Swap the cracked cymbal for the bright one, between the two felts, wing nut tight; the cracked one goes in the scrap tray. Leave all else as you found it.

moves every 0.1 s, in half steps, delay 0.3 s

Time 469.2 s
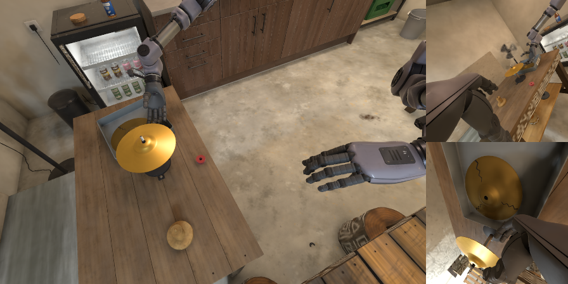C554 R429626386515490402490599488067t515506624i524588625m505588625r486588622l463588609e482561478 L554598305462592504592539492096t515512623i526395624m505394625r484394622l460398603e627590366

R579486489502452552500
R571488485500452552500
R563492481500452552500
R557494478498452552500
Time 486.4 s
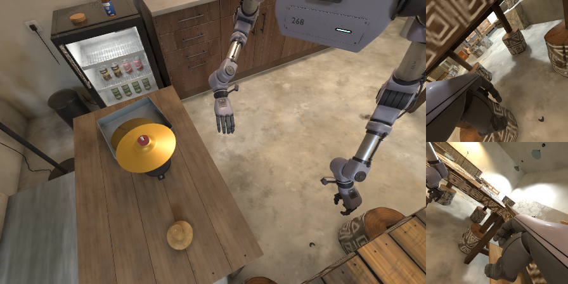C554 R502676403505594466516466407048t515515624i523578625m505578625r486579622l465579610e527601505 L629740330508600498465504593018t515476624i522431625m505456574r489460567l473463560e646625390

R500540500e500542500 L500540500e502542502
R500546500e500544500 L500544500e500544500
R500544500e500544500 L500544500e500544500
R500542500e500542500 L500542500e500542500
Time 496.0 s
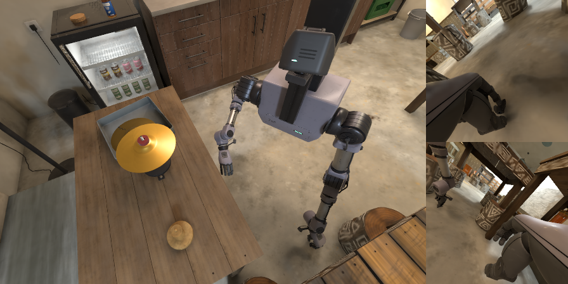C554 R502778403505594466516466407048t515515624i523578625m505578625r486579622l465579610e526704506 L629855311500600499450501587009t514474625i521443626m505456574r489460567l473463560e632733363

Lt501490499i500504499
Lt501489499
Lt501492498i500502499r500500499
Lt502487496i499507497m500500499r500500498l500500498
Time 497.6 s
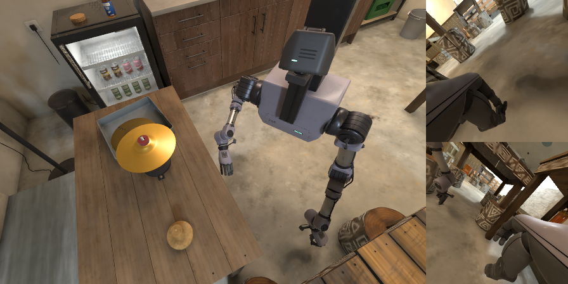C554 R502778403505594466516466407048t515515624i523578625m505578625r486579622l465579610e526704506 L630848311501600498450502587001t514469625i521450625m505456566r488459558l473462553e641731371

hold
hold
hold
R500496500 L498496500
R500484500e500482500 L498484500e498484500
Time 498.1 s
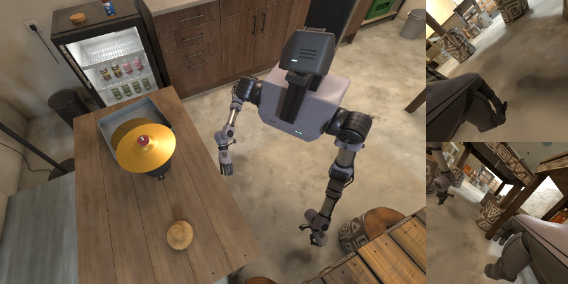C554 R502778403505594466516466407048t515515624i523578625m505578625r486579622l465579610e526704506 L630848311501600498450502587001t514469625i521451625m505455565r488459558l473461553e641731371

R500466502e500466500 L500466500e498466498
R500452500e500452502 L502452500e502454502
R500446500e498450504 L500446500e510454506
R500448500e498452504 L502448500e508454506
R500454500e500456500 L500454500e502456500
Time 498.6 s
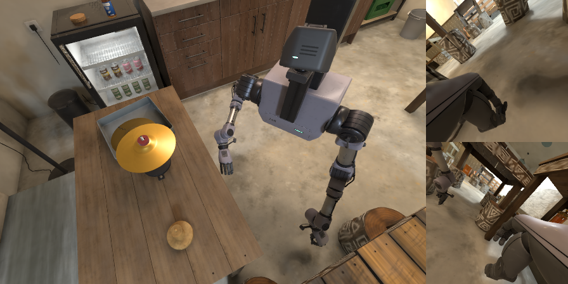C554 R502773403505594466516466407048t515515624i523578625m505578625r486579622l465579610e526698506 L630843311501600498450502587001t514469625i521451625m505455565r488459558l473461553e642726372

R500464500e502462496 L500464500e492460496
R500476498e504470492 L498476498e484466489
hold
hold
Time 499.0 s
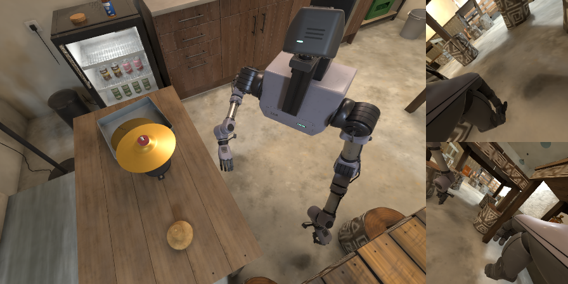C554 R502762403505594466516466407048t515515624i523578625m505578625r486579622l465579610e526688506 L630833311501600498450502587001t514469625i521451625m505455565r488459558l473461553e642716372

Lt501492498r500499500l500499499
hold
R500500502
B498498497
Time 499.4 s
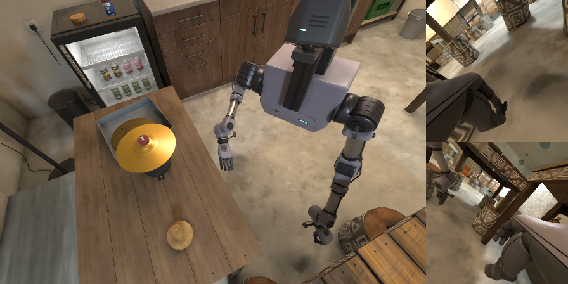C554 R502760403505594466516465407048t515515624i523578625m505578625r486579622l465579610e527687506 L629831310501600498450502587001t514469625i521451625m505455565r488459558l473461553e641714371

B491489488
B482477475
B473465463
B467458455
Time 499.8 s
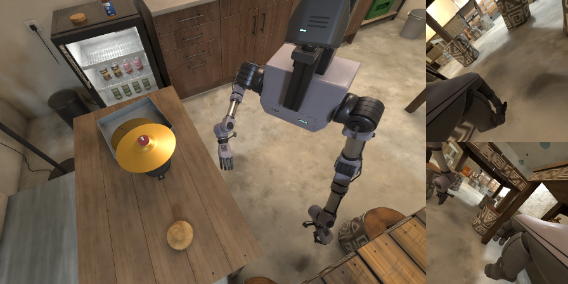C554 R502760404505594466515465407048t515515624i523578625m505578625r486579622l465579610e527687508 L629831310501600498451502587001t514469625i521451625m505455565r488458558l472461552e640714372

B465456453
L502500502 B467458455
B473466463
B481476473
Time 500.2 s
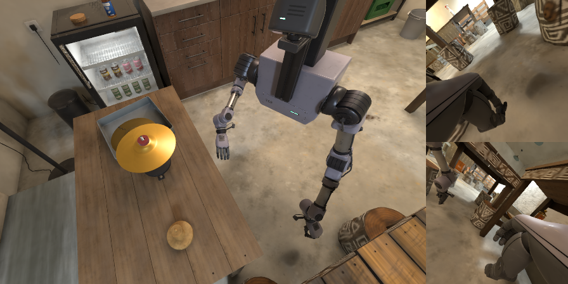C554 R496760431501594466505466406048t515515624i523578625m505578625r486579622l465579610e533687534 L611831325500600499461501592001t514469625i521451625m505455565r488458558l472461552e629714385

B491489487
hold
hold
hold
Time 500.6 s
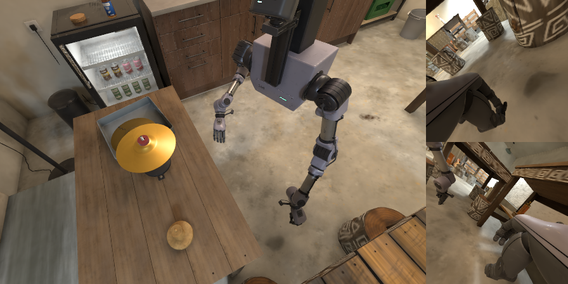C554 R493760456498594466495466406048t515515624i523578625m505578625r486579622l465579610e539686551 L598831339500600498470502595001t514469625i521451625m505455565r488458558l472461552e622714394

hold
hold
hold
hold
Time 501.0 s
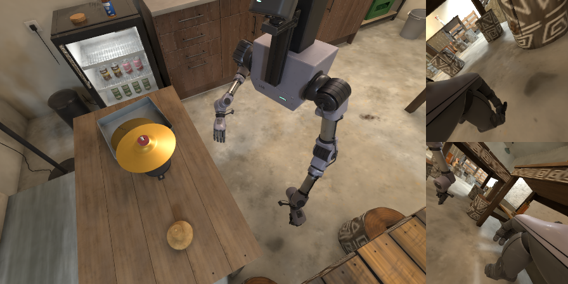C554 R494760453498594465496465406048t515515624i523578625m505578625r486579622l465579610e539687550 L599831336500600498470502595001t514469625i521451625m505455565r488458558l472461552e622714394

hold
hold
hold
L500500504
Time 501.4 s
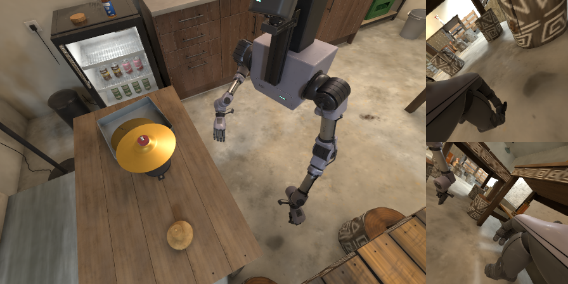C554 R493760455498594466496466406048t515515624i523578625m505578625r486579622l465579610e539687550 L598831337500600498470502595001t514469625i521451625m505455565r488458558l472461552e622714394

R500494502 L500494502
R500488498e500488500 L500488498e500488500
R500480498e500480498 L502480498e496478498
R500474500e502472498 L500474498e494472498
